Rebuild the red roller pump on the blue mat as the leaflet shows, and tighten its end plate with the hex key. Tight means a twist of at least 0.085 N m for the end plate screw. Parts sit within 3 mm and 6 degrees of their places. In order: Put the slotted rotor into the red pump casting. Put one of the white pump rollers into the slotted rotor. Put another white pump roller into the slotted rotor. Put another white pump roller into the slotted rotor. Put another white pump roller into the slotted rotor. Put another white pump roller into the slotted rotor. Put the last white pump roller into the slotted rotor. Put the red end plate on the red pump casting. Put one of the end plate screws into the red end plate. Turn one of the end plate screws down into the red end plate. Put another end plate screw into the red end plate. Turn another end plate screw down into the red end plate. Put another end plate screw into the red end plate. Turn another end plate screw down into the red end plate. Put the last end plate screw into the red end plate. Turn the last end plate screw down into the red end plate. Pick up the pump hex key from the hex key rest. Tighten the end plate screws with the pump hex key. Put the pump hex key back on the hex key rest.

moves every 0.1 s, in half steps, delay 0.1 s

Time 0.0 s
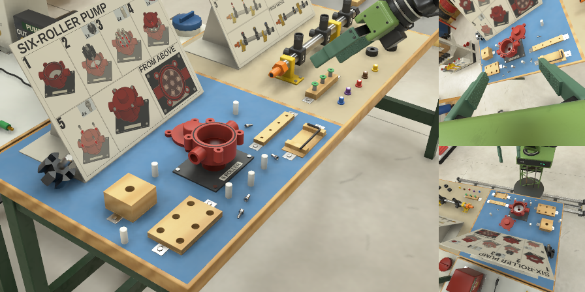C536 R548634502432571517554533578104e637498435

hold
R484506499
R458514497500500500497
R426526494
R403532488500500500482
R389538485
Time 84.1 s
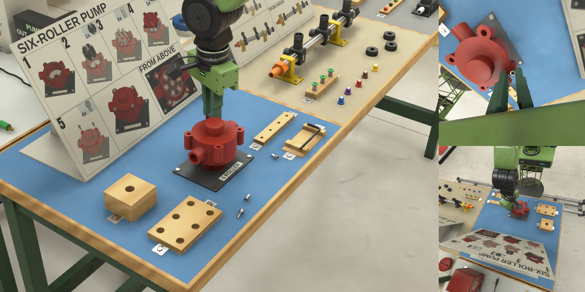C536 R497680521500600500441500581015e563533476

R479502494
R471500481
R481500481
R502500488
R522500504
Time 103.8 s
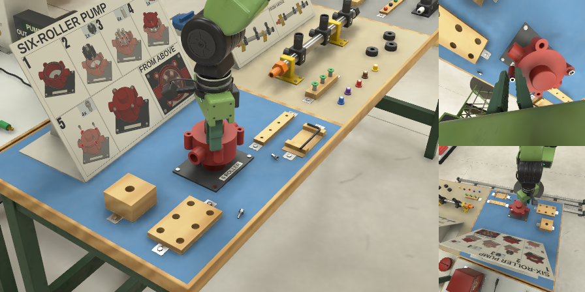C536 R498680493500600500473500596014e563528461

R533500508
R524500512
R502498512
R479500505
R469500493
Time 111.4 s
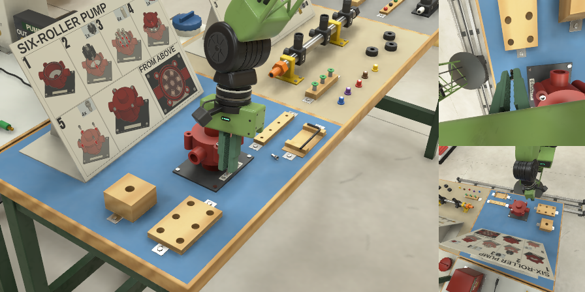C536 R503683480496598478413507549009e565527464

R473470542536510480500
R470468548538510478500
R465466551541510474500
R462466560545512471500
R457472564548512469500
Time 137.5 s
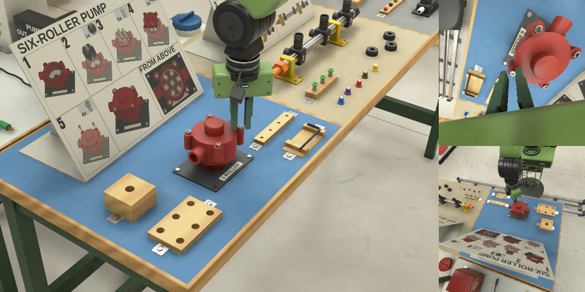C536 R511680511500600500401500490015e571526471

R487500480
R499500467
R509500473
R515500492
R511500518
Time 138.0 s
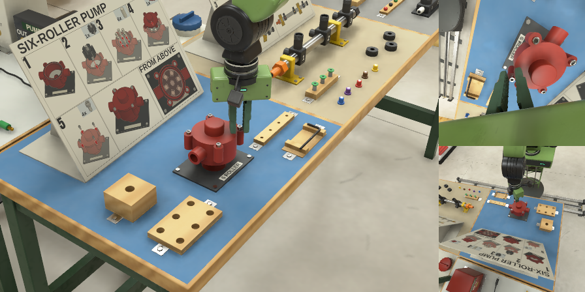C536 R510680507500600500401501490015e570526469

R500500535
R496502526
R492500509
hold
hold
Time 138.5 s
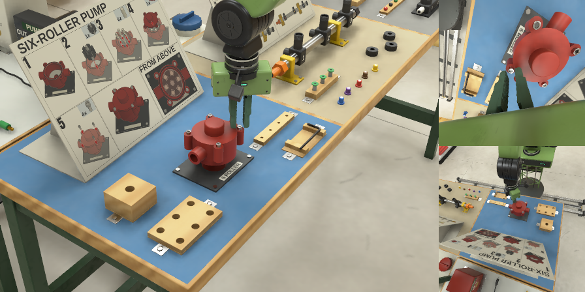C536 R510680511500600500401500490015e570527471

R500500500
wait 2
R496500501
R492500497
R495500481
R502500466
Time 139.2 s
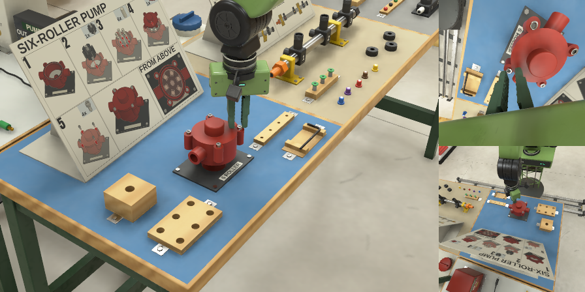C536 R509680511500600500401500490015e570527471

R509500473
R513500492
R509500518
R498500534
R491502527
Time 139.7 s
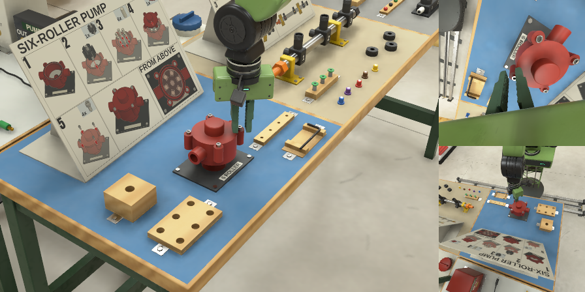C536 R511680508500600500401500490015e571526469

R487502506
R491498480
R501498468
R509500473
R512502492
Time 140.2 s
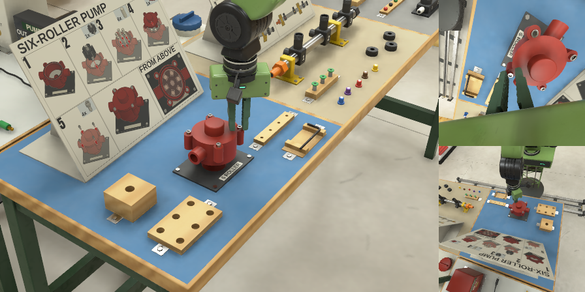C536 R510680508501600500401501490015e570526469

R507500517
R498500534
R491502527
R487500506
R491498478
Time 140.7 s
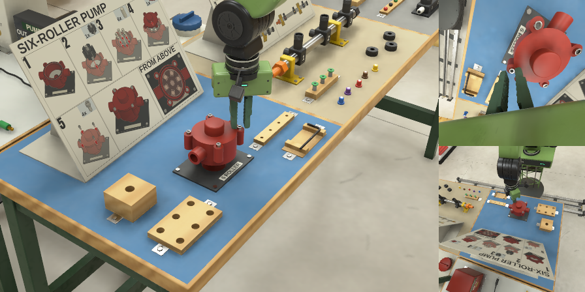C536 R510680512500600500401500490015e570527472

R502500466
R508500475
R511500494
R507500517
R499500532
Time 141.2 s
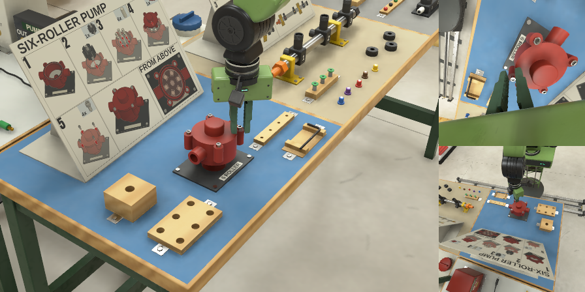C536 R511680507500600500401500490015e571526469

R491502527
R487500506
R491498480
R502500466
R509500473
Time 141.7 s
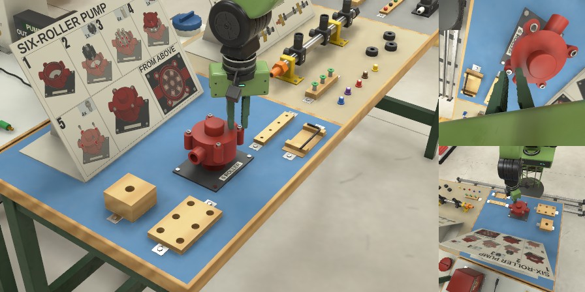C536 R509680510500600500401500490015e570527471

R512500492
R509500520
R500500535
R494502525
R492502509
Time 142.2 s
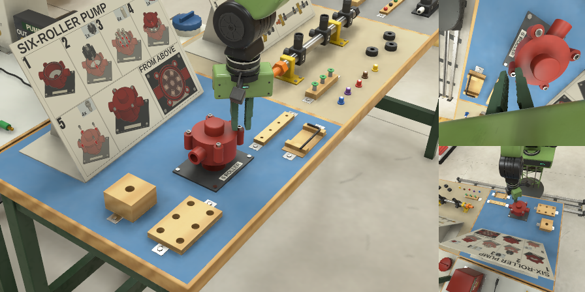C536 R511680510500600500401500490015e571526471

hold
R498500500
hold
hold
R496500501
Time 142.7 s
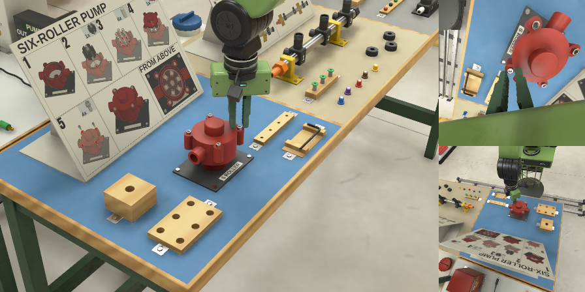C536 R510680511500600500401500490015e570527471

R494500497
R497500481
R502500466
R509500473
R512500492
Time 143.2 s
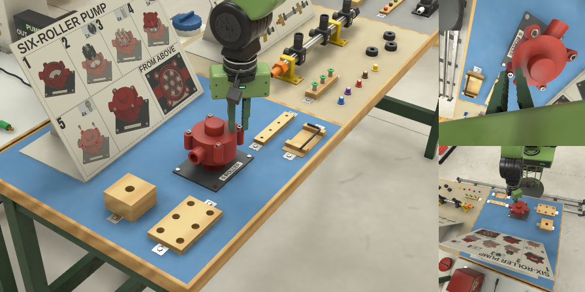C536 R510680508500600500401500490015e570526469

R509500520
R500500535
R490502525
R487500504
R491500480
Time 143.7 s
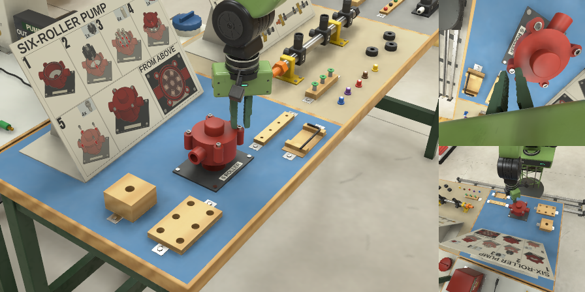C536 R510680511500600500401500490015e570527471

R501500468
R509500473
R512500492
R507500519
R498500534
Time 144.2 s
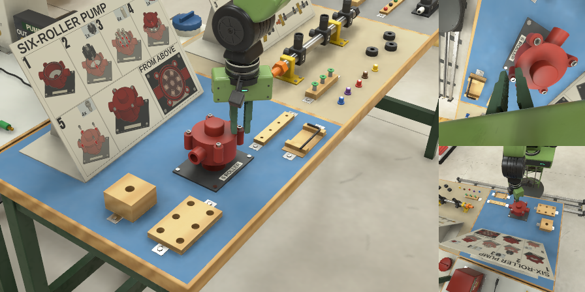C536 R511680507500600500401500490015e571526469

R492502525
R489502506
R491500482
R499498467
R509500473
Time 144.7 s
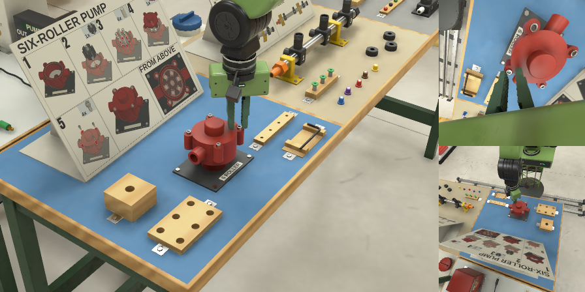C536 R509680510500600500401500490016e570527471

R513502492
R509500518
R498500534
R493502527
R492500509
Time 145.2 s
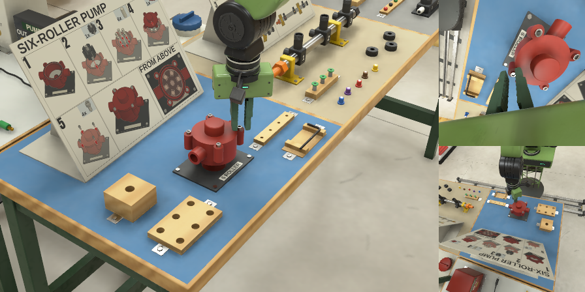C536 R511680510500600500401500490015e571526471

hold
hold
hold
R504488501501490504500
R510478504505480509500
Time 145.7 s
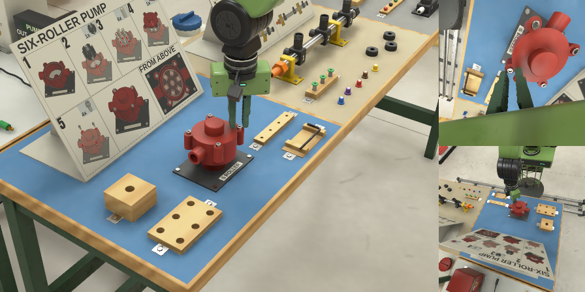C536 R510680512500600500401500490015e570527471

R521480506508466512500
R531496509510452512500
R536502512512444512500
R538506513516444511503
R538510513519444509500
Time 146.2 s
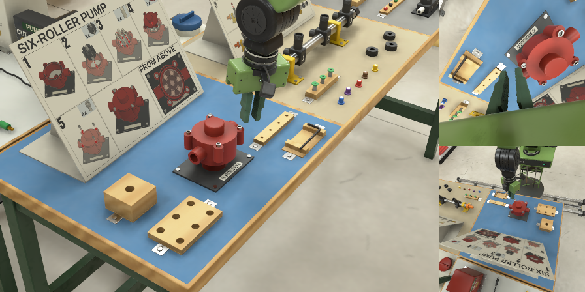C536 R516677513489599506411493455015e579522470

R541510511519444505505
R540510513520444503500
R538512513522444502500
R538512513525446498500
R535510510525448496500
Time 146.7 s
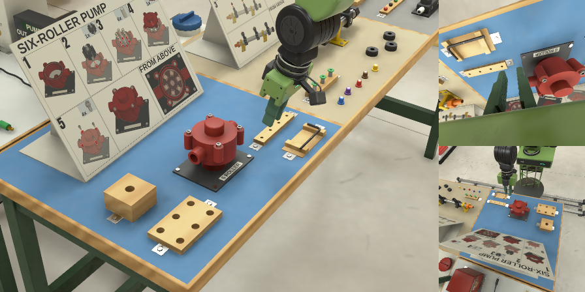C536 R527680517478596515447501415020e586519471

R527510509521454497500
R523508508517464497503
R523508508515468496500
R527508511519464493500
R532512513524456490500
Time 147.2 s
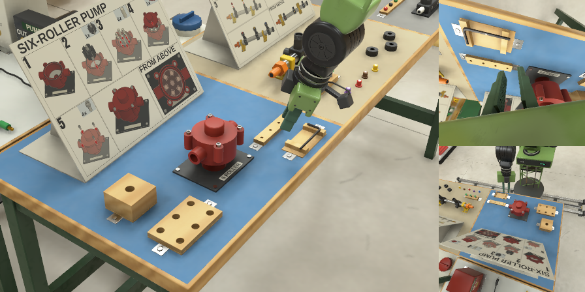C536 R534683519473593523485520403023e588518473

R538516514531446487500
R542518515533440485500
R538516514531444485500
R534518514529448485500
R533520512527450484500
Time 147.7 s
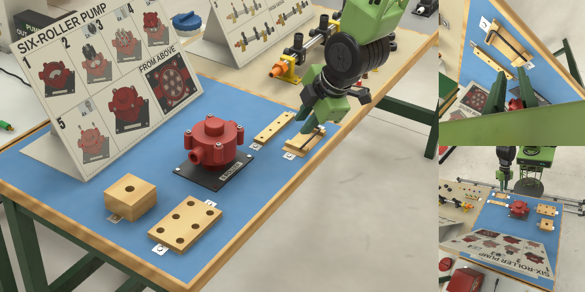C536 R543686522470590533532542415023e589520477

R530522513527452482500
R522522514525460484500
R510524512518468487500
R503520509510480491500
hold
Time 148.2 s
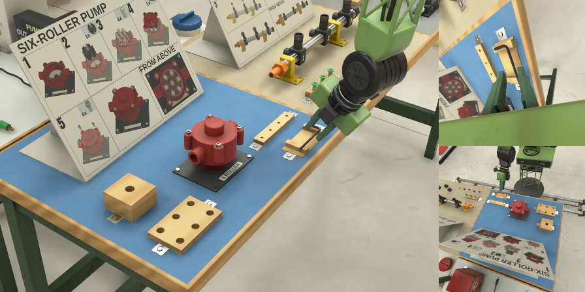C536 R550692526468586540568550446023e586524485

hold
R500502500502500500490
R497512504
R493524507500500500489
R492528511
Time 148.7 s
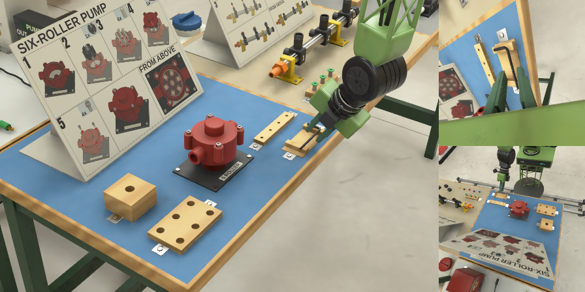C536 R550694526468585541570551450016e584526487

R492524509
R495514505
hold
hold
R500502502500500500489
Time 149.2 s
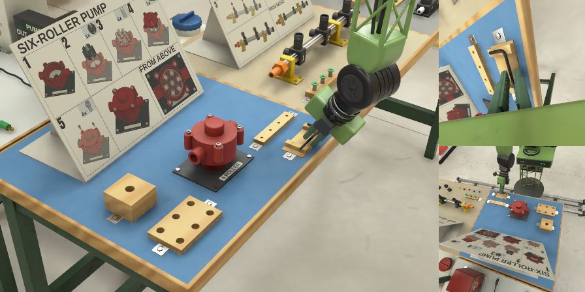C536 R549699528468586540570550450011e580530491

hold
hold
R498500500
hold
R500500500
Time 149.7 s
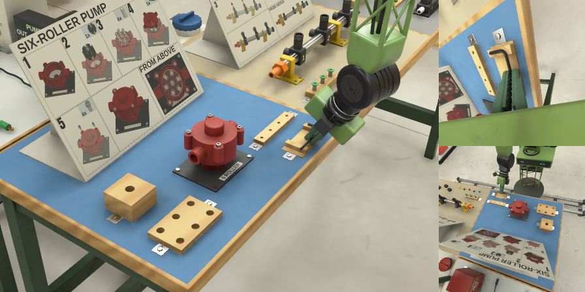C536 R548699528468586540570550450004e580531491

hold
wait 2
R498478498498502500500
R493456495492504499500
R470444483482508499500
R448446473472514495500
